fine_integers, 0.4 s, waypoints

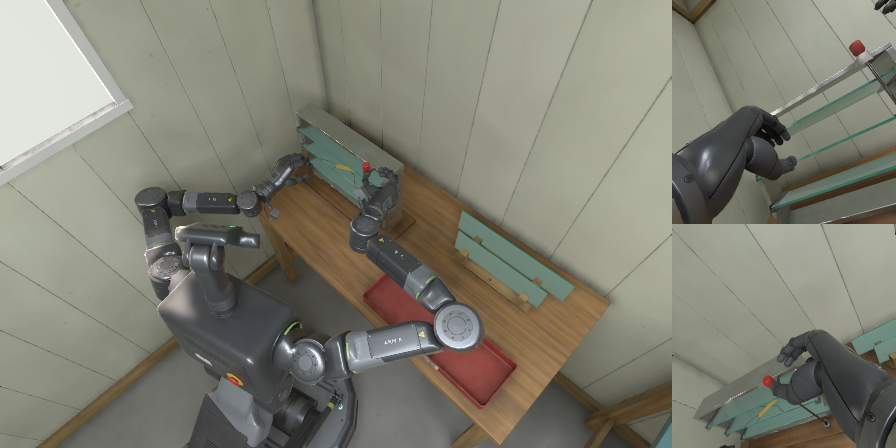R 551 -129 374, 63 72 -28, 75 -66 -1, 31, tips 15 24 125, 24 69 125, 6 70 126, -10 41 66, -21 39 60. L 587 141 230, 79 -34 -51, -51 10 -85, 26, tips 15 -26 124, 21 -67 125, 4 -67 125, -12 -68 122, -28 -70 109. Base. Camera -104 -483 1260, 44 35 -83, 49 -87 -10
55067,-12929,37372,-19862,-8913,-14870,3089,1516,2393,12458,2375,6937,12504,646,7026,12570,-966,4050,6640,-2127,3919,5990,58711,14109,22966,-14140,19025,-11652,2576,1498,-2609,12443,2092,-6674,12520,414,-6695,12537,-1240,-6781,12163,-2765,-7013,10928,0,0,0

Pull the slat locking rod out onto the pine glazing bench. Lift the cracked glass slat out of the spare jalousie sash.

55505,-12552,35424,-20009,-8697,-15073,3135,1529,2383,12468,2377,6952,12484,643,7068,12584,-974,4085,6614,-2113,3925,6001,62143,9324,19418,-11215,17848,-14066,2553,1513,-2604,12449,2090,-6663,12560,413,-6687,12539,-1244,-6827,12166,-2758,-6998,10927,-6,-1,0
